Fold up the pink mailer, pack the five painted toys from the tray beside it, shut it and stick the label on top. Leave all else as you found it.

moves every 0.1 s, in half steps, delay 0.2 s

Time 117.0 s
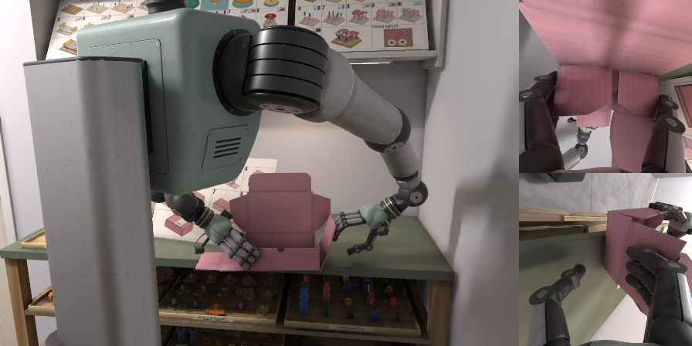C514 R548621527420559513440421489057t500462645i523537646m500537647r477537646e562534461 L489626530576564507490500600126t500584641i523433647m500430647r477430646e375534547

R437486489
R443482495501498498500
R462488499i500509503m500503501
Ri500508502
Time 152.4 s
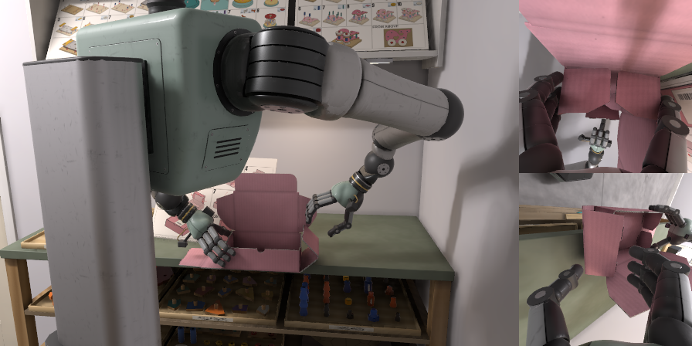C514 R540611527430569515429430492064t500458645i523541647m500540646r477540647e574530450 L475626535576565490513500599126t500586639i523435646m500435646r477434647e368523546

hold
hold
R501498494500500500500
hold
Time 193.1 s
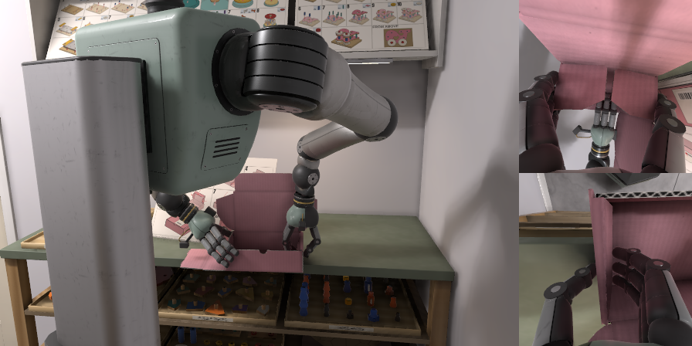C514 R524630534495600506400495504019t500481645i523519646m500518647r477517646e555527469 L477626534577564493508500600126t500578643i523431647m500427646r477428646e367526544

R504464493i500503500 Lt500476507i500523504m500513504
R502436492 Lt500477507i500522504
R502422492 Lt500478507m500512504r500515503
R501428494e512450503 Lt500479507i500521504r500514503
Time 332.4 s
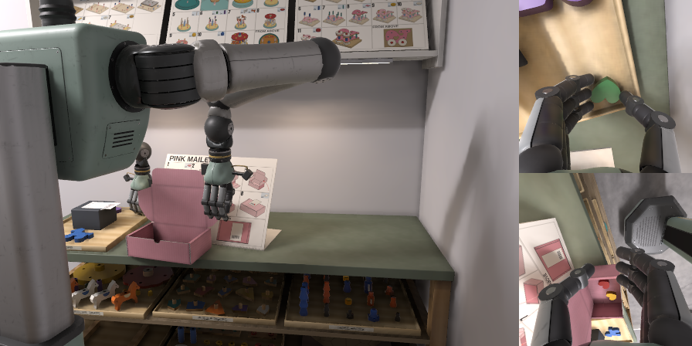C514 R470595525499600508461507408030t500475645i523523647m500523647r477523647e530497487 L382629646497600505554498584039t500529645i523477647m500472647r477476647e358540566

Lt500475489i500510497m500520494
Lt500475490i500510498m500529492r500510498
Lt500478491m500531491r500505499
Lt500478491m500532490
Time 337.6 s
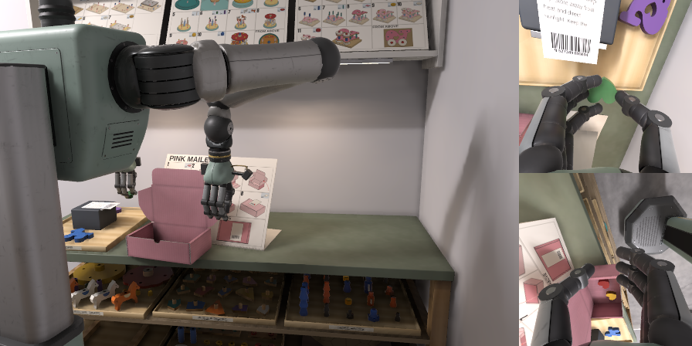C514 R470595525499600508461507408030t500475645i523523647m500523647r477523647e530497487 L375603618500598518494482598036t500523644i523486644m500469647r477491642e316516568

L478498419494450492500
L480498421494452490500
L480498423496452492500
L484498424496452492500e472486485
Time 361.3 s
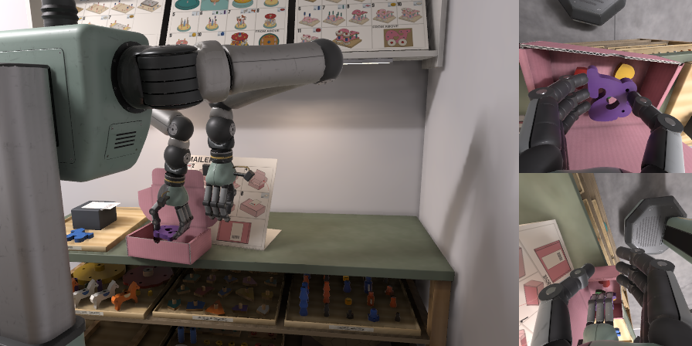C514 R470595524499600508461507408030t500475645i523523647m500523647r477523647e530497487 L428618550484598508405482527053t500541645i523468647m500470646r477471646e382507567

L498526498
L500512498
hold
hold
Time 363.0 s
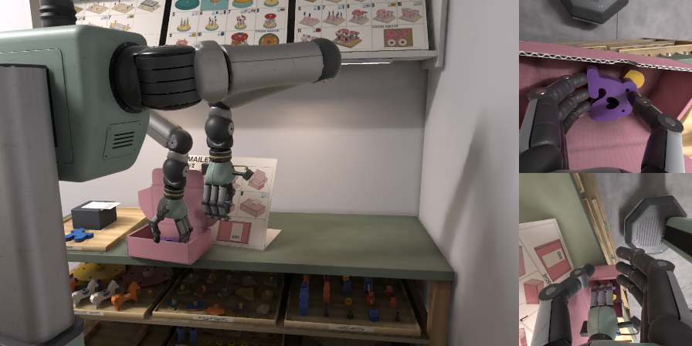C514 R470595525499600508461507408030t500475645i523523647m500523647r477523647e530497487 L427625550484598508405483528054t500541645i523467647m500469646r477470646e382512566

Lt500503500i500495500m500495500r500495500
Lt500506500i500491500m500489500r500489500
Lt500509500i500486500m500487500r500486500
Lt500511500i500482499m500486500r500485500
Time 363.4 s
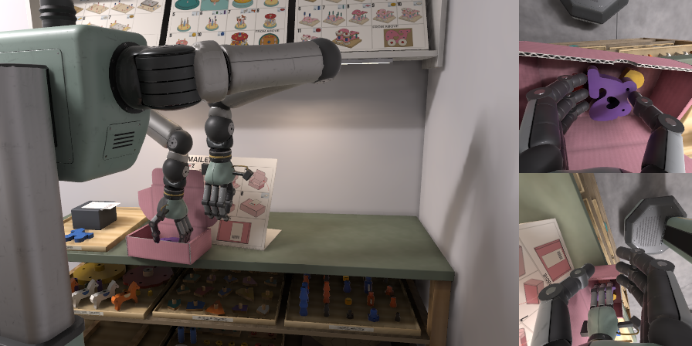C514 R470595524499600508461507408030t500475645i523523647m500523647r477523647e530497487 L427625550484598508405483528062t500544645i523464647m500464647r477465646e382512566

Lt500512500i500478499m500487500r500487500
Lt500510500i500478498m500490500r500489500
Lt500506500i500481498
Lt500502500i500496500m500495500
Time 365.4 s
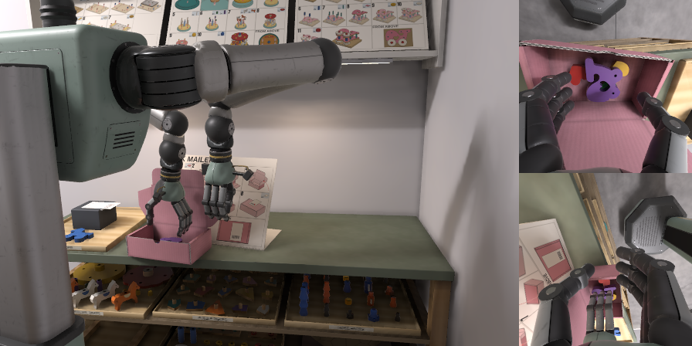C514 R470595524499600508461507408030t500475645i523523647m500523647r477523647e530497487 L423608551489599506405487530094t500556645i523445647m500445647r477445647e372500570

L399482525498504484500
L403492525504502494500
L407496527508502498500e400492489
L411496529508500498500e396490483
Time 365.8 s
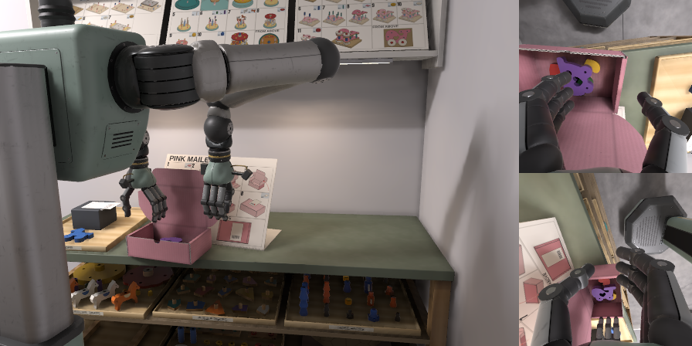C514 R469595525499600508461507408030t500475645i523523647m500523647r477523647e530497487 L401604557502600503406500535093t500556645i523445647m500446647r477445647e339497573

L407496531508498496500e391492473
L405498533510498498500
L405500535510500500500e397514459
L409498537510498500500e397526451
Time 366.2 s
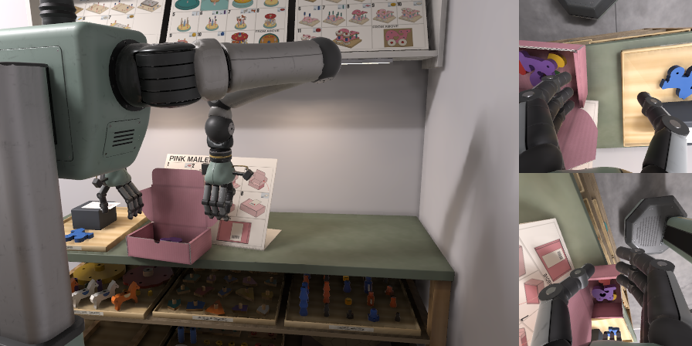C514 R470595524499600508461507408030t500475645i523523647m500523647r477523647e530497487 L381604564504599510406500535093t500556645i523445647m500446647r477445647e315496567

L409498539510498502500
L411498541510498504500
L415498541510496504500
L413500543512496504500
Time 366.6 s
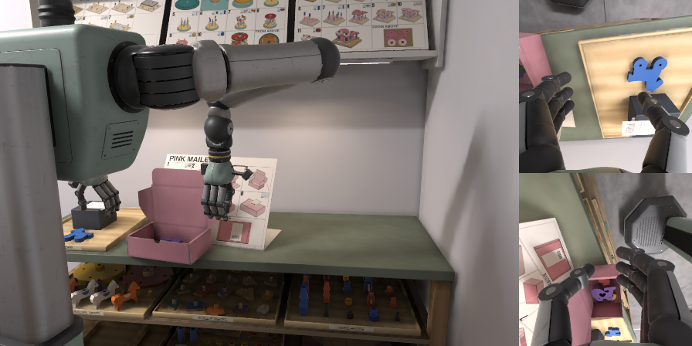C514 R469595525499600508461507408030t500475645i523523647m500523647r477523647e530497487 L361603574502599517406497534093t500556645i523445647m500446647r477445647e294500555

L415500540512496504500
L439498526508498504500
L480498509
L500498500
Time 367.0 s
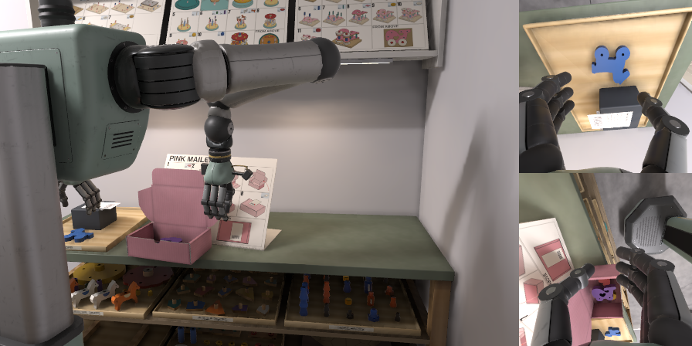C514 R469595525499600508461507408030t500475645i523523647m500523647r477523647e530497487 L344604582499597524405492531093t500556645i523445647m500446647r477445647e281503543

hold
hold
hold
hold
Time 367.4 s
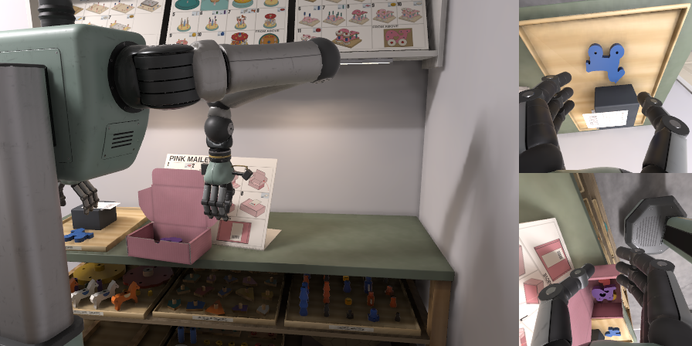C514 R470595525499600508461507408030t500475645i523523647m500523647r477523647e530497487 L344604583499597524405491531093t500556645i523445647m500446647r477445647e281503543

L502498496
hold
hold
hold
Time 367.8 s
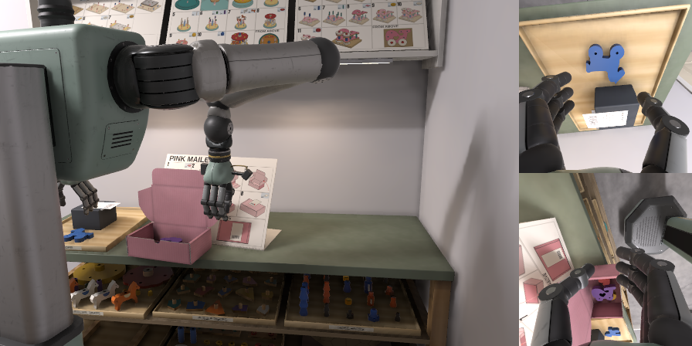C514 R469595525499600508461507408030t500475645i523523647m500523647r477523647e530497487 L344604582499597524405491531093t500556645i523445647m500446647r477445647e281503543

hold
L500526498486494500500
L498554500472488497500
L498564504468488497500
L498564504472490497500
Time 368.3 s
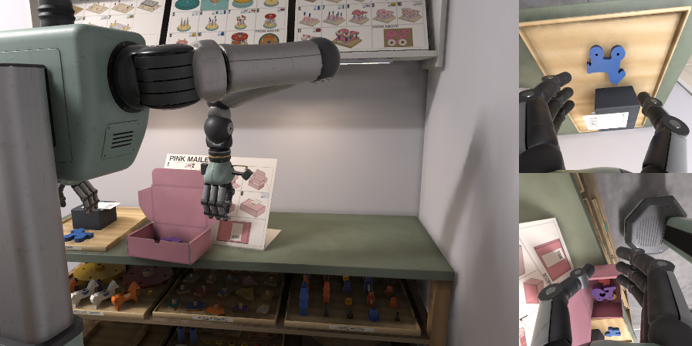C514 R469595524499600508461507408030t500475645i523523647m500523647r477523647e530497487 L344608582498599517404494529093t500556645i523445647m500446647r477445647e284504547

L500564500484494498500
L500562496e522532517
L498548496e514536508
L498532496
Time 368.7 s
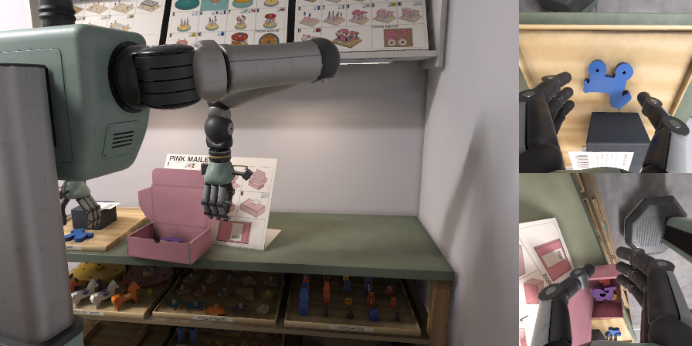C514 R470595525499600508461507408030t500475645i523523647m500523647r477523647e530497487 L344623583500600500403500523093t500556645i523445647m500446647r477445647e291509553

L500516498
hold
hold
hold
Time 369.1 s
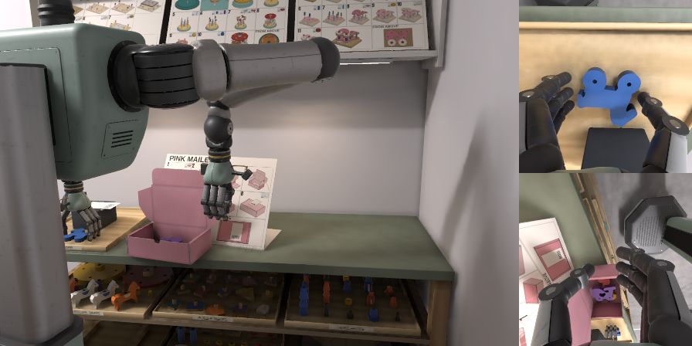C514 R469595525499600508461507408030t500475645i523523647m500523647r477523647e530497487 L344629583500600500403500523093t500556645i523445647m500446647r477445647e291512553

Lt500499500i500501500m500502500r500502500
Lt500495500i500505500m500505500r500505500
Lt500492500i500508500m500508500r500509500
Lt500489500i500510500m500510500r500511500
Lt500491500i500511500m500511500r500511500
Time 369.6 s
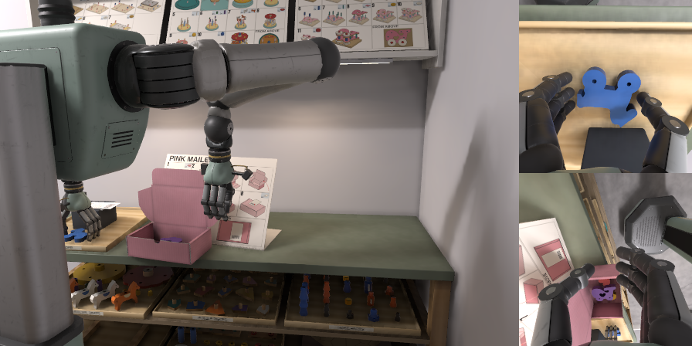C514 R469595525499600508461507408030t500475645i523523647m500523647r477523647e530497487 L344629582500600500403500523085t500553645i523449647m500450647r477450647e291512553

Lt500493500i500512500m500512500r500511500
Lt500502500i500512500m500507500r500512500
Lt500499500i500501500m500502500r500502500
Lt500484499i500504499m500506499r500505499
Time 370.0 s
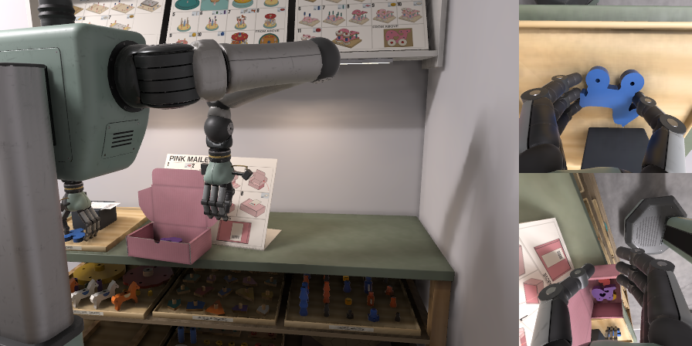C514 R469595525499600508461507408030t500475645i523523647m500523647r477523647e530497487 L344629583500600500403500523072t500549645i523463647m500459647r477460647e291512553

Lt500470495i500509498m500512498r500509498
Lt500468494i500512498m500516498r500513498
Lt500469494i500514498m500524497r500520497
Lt500468493i500515497m500525496r500521497
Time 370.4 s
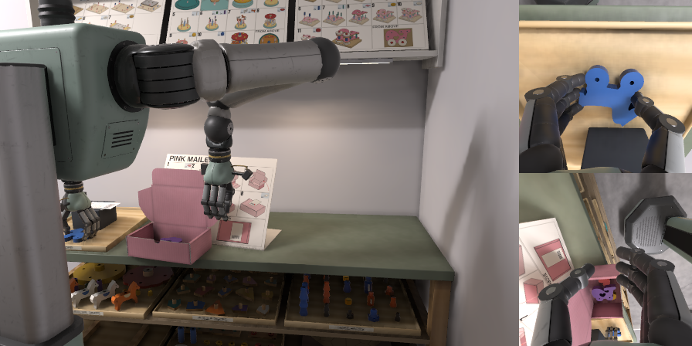C514 R469595525499600508461507408030t500475645i523523647m500523647r477523647e530497487 L344629583500600500403500523069t500544645i523465646m500457646r477460646e291512553

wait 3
L500496496
L502484496
L502468498
L502438498506500500500
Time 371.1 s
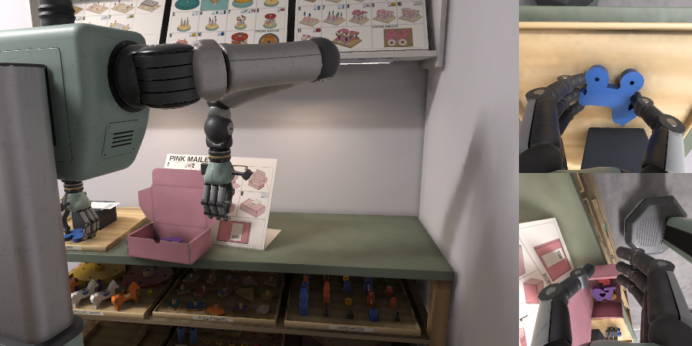C514 R469595525499600508461507408030t500475645i523523647m500523647r477523647e530497487 L344628582500600500403500523069t500544645i523466646m500458647r477461647e291512553

L502412496512500500500
L502400494520500501500
L500406494526500503500
L500444496518500503500
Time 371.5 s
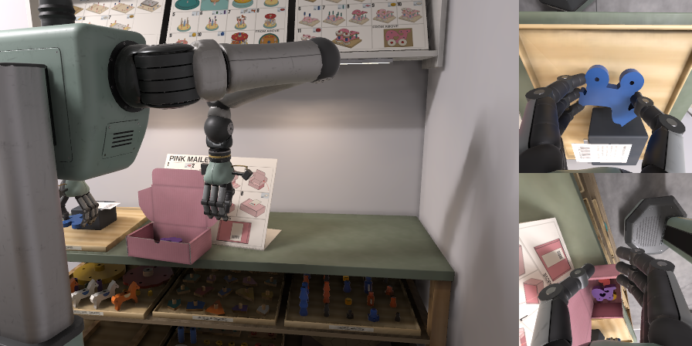C514 R469595525499600508461507408030t500475645i523523647m500523647r477523647e530497487 L344608582500599512403497523069t500544645i523466646m500458647r477461647e284507546

L502482498
hold
hold
hold
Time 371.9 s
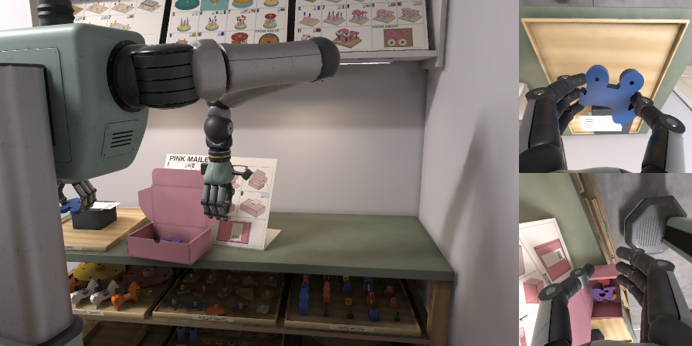C514 R470595525499600508461507408030t500475645i523523647m500523647r477523647e530497487 L344604582499598517403495523069t500544645i523466646m500458647r477461647e281506544

hold
L541498475498504498500e527492529
L581498456496508498500
L599496451496510498500
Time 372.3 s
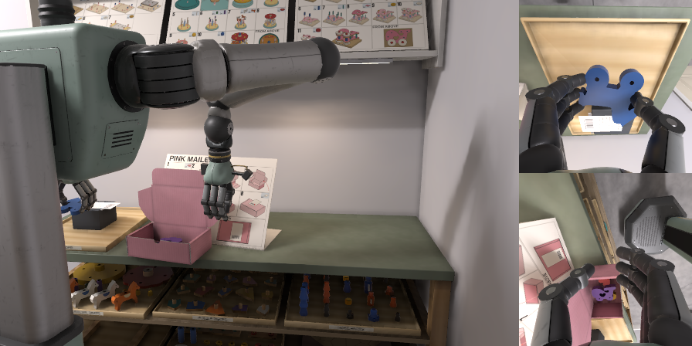C514 R469595524499600508461507408030t500475645i523523647m500523647r477523647e530497487 L349604579500599516403496525069t500544645i523466646m500458647r477461647e283505546

L599498451494510498500
L595498451494510498500
L593498451496510498500e590496557
L595498455494508498500e598496555
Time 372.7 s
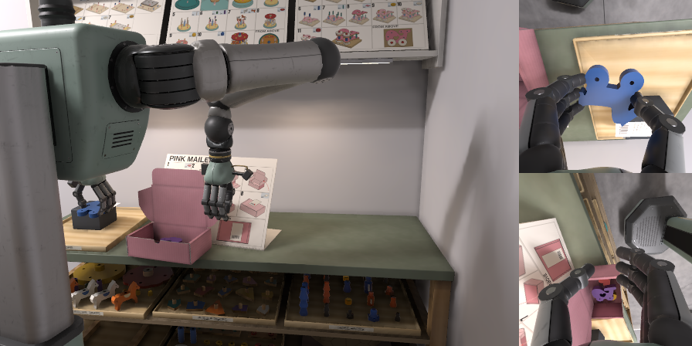C514 R470595525499600508461507408030t500475645i523523647m500523647r477523647e530497487 L369604570502599513405498531069t500544645i523466646m500458647r477461647e299505559

L599500459492504500500e611500551
L599500461492502504500e619504546
L599500463490500504500e619506536
L601502463490500502500e615504523
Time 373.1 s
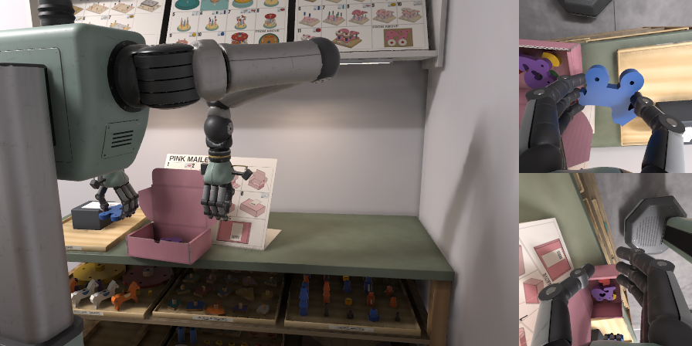C514 R469595525499600508461507408030t500475645i523523647m500523647r477523647e530496487 L390604561502600508406499535069t500544645i523466646m500458647r477461647e323504571

L601502463492500502500e624486514
L601506471494500502500e620488506
L599514479496500502500e610508497
Re498500502 L592528487e594524491
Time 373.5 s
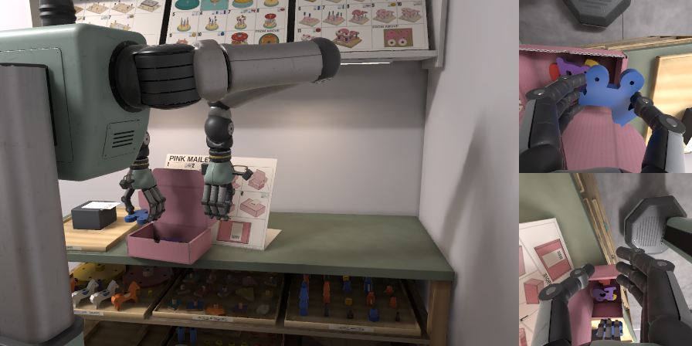C514 R470595525499600508461507408030t500475645i523523647m500523647r477523647e530497487 L413605554500600502406499535069t500544645i523466646m500458647r477461647e350503574

L578542496
L540556499
L512564498
L498554498e504548494
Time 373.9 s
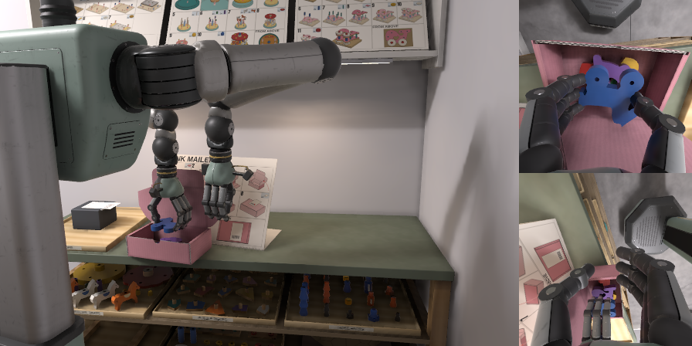C514 R470595525499600508461507408030t500475645i523523647m500523647r477523647e530497487 L429615552499600500406499535069t500544645i523466646m500458647r477461647e367510572

L494534500
L496516500
hold
hold
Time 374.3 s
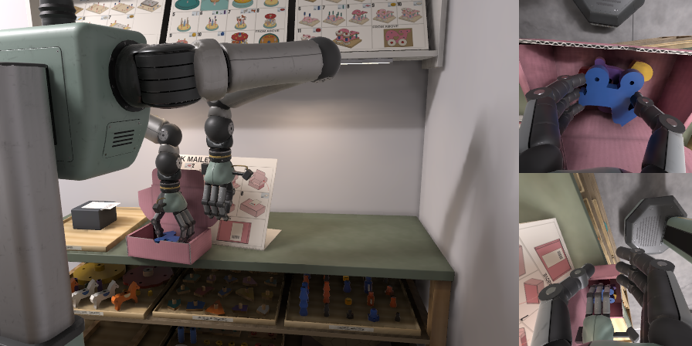C514 R470595525499600508461507408030t500475645i523523647m500523647r477523647e530496487 L429623552500600500406500535069t500544645i523466646m500458647r477461647e367517571

hold
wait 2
L496498500
L496498502
hold
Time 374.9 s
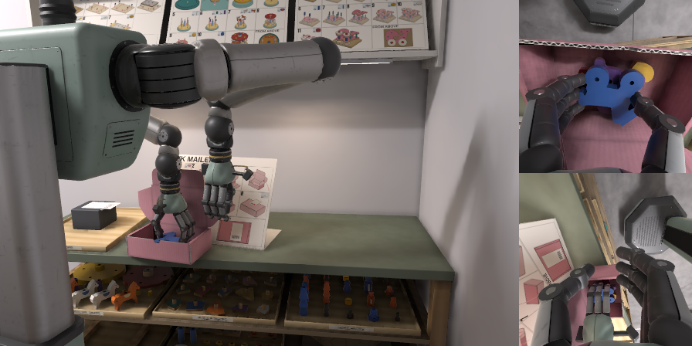C514 R470595525499600508461507408030t500475645i523523647m500523647r477523647e530496487 L429623552500600500406500535069t500544645i523466646m500458647r477461647e367517571

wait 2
Lt500483498i500507499m500513499r500510499
Lt500501500i500501500m500500501r500501500
Li500499500m500499500r500499500
hold
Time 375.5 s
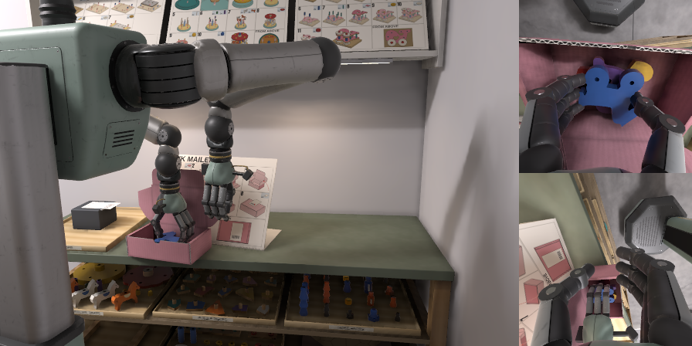C514 R470595525499600508461507408030t500475645i523523647m500523647r477523647e530496487 L429623552500600500406500535071t500545645i523466646m500457647r477461647e367517571

Lt500499500i500498500m500499500r500499500
Lt500501500m500499500r500499500
Lt500504500i500495500m500496500r500495500
Lt500509500i500488501m500491500r500488500
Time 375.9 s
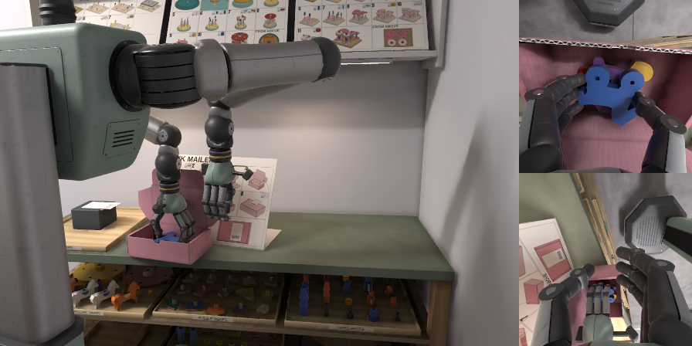C514 R470595525499600508461507408030t500475645i523523647m500523647r477523647e530496487 L429623552500600500406500535074t500547645i523465646m500455647r477459647e367517571

Lt500510500i500483501m500490500r500488500
Lt500506500i500487500m500494500
Lt500502500m500499500
Lr500499500
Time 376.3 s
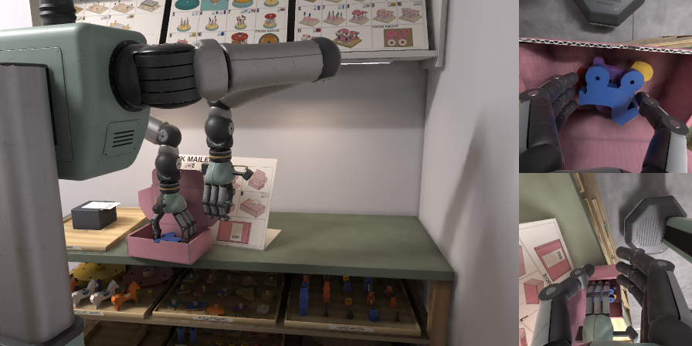C514 R470595525499600508461507408030t500475645i523523647m500523647r477523647e530496487 L429623552500600500406500535091t500555645i523450647m500446647r477448647e367517571

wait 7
L496496498
L496484498
L498462500
L490442500
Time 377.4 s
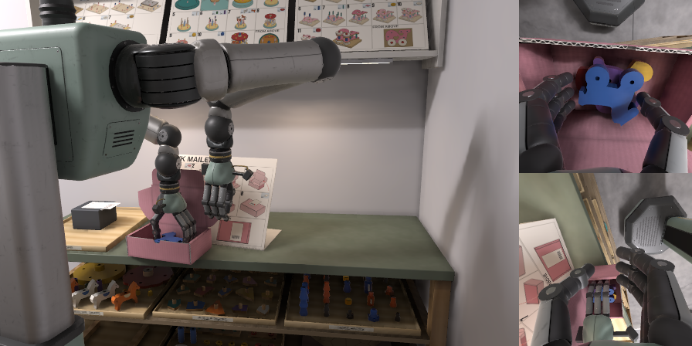C514 R470595525499600508461507408030t500475645i523523647m500523647r477523647e530496487 L429622552500600500406500535091t500555645i523447646m500446647r477447647e366516571

L474426497
L448432498
L422450500498500500500e426464512
L426474500
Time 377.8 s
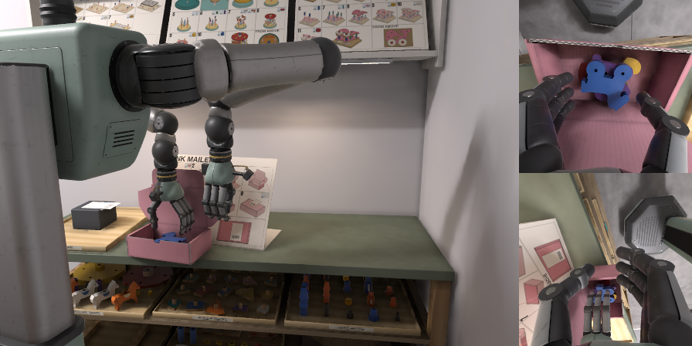C514 R470595525499600508461507408030t500475645i523523647m500523647r477523647e530496487 L426610552500600501406500535091t500555645i523447646m500446647r477447647e359508573

L462490499
hold
hold
hold
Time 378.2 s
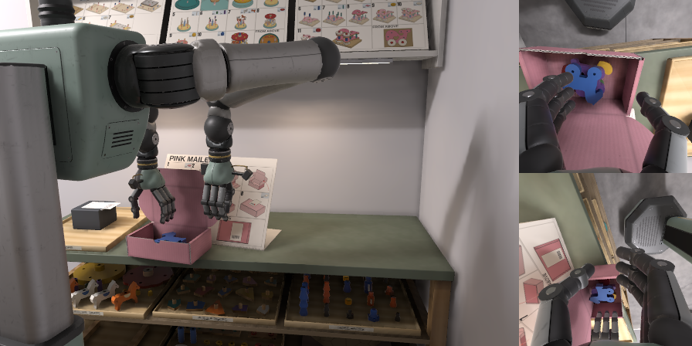C514 R469595525499600508461507408030t500475645i523523647m500523647r477523647e530496487 L414605553501600500406501535091t500555645i523447646m500447647r477447647e350505574

hold
L480490501500522498500t500498500i500502500r500501500
L464482505502544498500t500494500i500506500m500504500r500505500
L460480507502552498500t500491500i500509500m500507500r500508500
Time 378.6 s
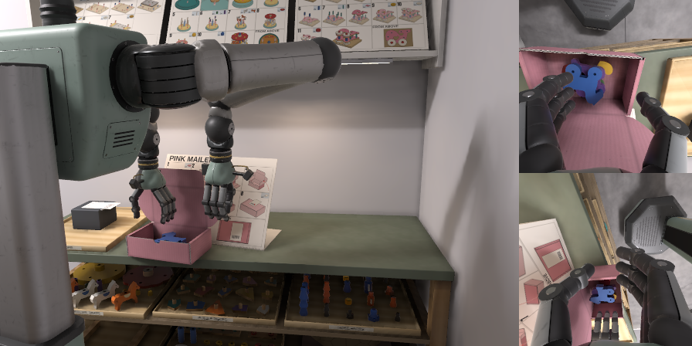C514 R470595525499600508461507408030t500475645i523523647m500523647r477523647e530496487 L414605553500600500407500537091t500555645i523447646m500447647r477447647e348504574

L460480505500554498500t500489500i500511500m500510500r500511500
L462480505500552496500i500511500m500511500r500511500
L462480505502552496500t500494500i500511500m500511500r500512500e454478493
L462480505502552498500t500495500i500512500m500511500r500512500e456476493
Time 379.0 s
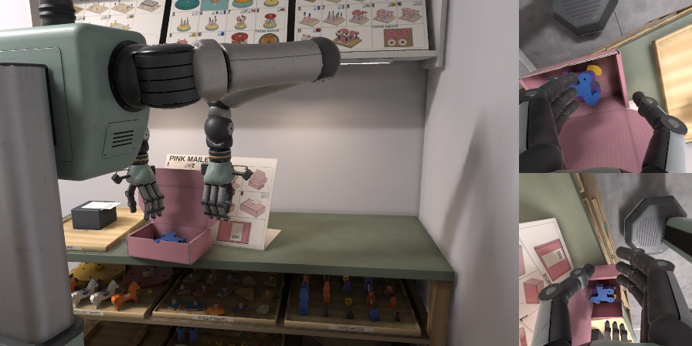C514 R470595525499600508461507408030t500475645i523523647m500523647r477523647e530496487 L405601554502600500429501570074t500546645i523457646m500454647r477456647e337500573

L462478505500552498500t500494500i500512500m500511500r500512500e452480491
L462478505500552498500t500492500i500512500m500512500r500512500
L462480505500552498500t500490500i500505500m500511500r500505500
L462482507502552498500t500488500i500504500m500506500r500505500
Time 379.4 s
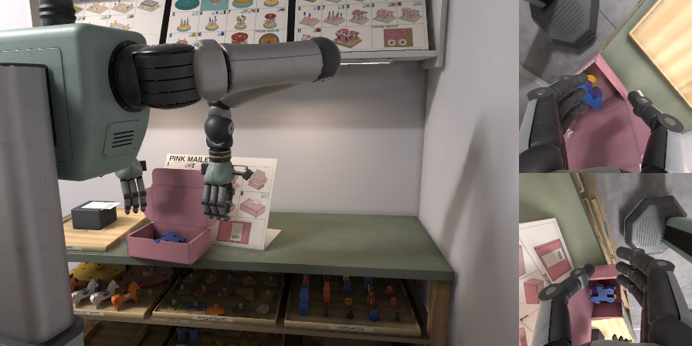C514 R470595525499600508461507408030t500475645i523523647m500523647r477523647e530496487 L397596556504600500462501592055t500540645i523471647m500467647r477470647e327495571

L462480507502552496500t500491500i500501500m500501500r500501500
L462480505500552496500t500493498i500506499m500505499r500507499
L462480505500552498500t500499500i500501500m500502500r500502500
L462480507502552498500t500497500e459484479
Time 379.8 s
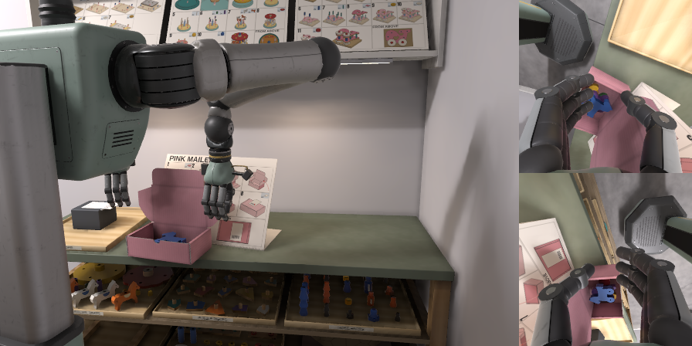C514 R470595525499600508461507408030t500475645i523523647m500523647r477523647e530496487 L388592558506600499505501600035t500528645i523477646m500475647r477476647e315494567

L466480505502550498500t500493499i500503500m500504499r500503499
L480488501500530498500t500483495i500508498m500509498r500508498
L494496498500510500500t500499500i500499500m500499500r500499500
L500498498
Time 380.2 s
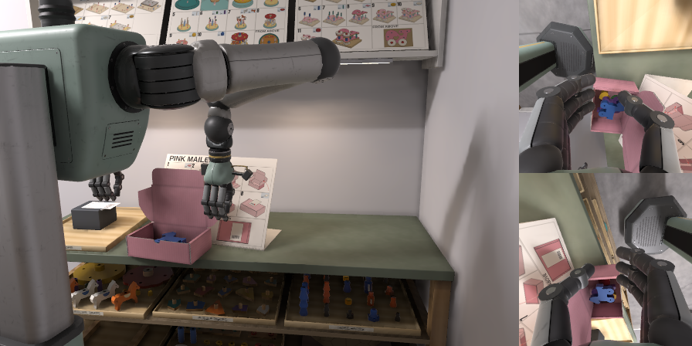C514 R469595525499600508461507408030t500475645i523523647m500523647r477523647e530497487 L381588559507600497537500593023t500522644i523481646m500480646r477481646e307491563

Lm500495501
hold
hold
hold
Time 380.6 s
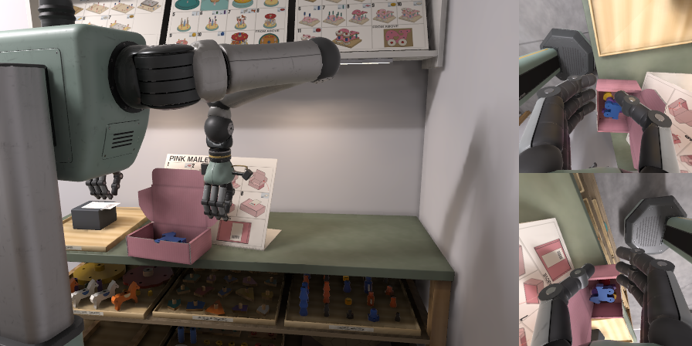C514 R470595525499600508461507408030t500475645i523523647m500523647r477523647e530497487 L381588559506600497538500592029t500524644i523477646m500477647r477478646e307491563

L502498498
hold
hold
hold
B497497505
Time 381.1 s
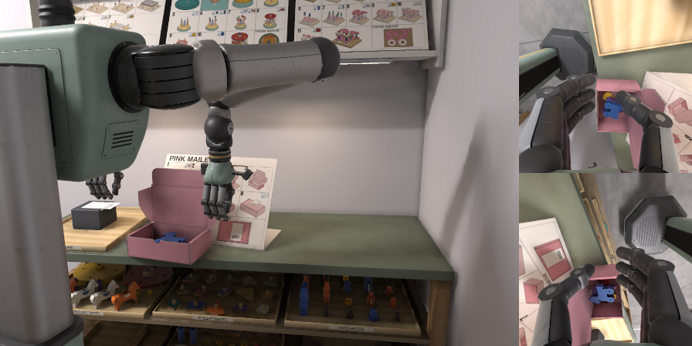C514 R470595525499600508461507408030t500475645i523523647m500523647r477523647e530497487 L381588559506600497538500592029t500524644i523477646m500477647r477478646e307491563

B489489519
L500498494 B481480536
B475474546
B475474544
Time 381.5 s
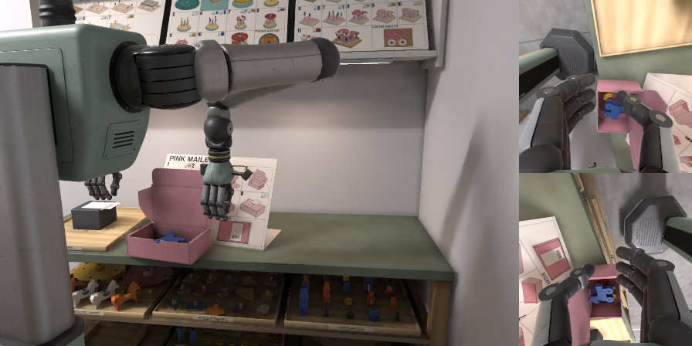C514 R467596524499600507466506406030t500475645i523523647m500523647r477523647e530497489 L377589554507600497533501595029t500525644i523477646m500477647r477478646e303491552

B482482531
B492492515
hold
hold
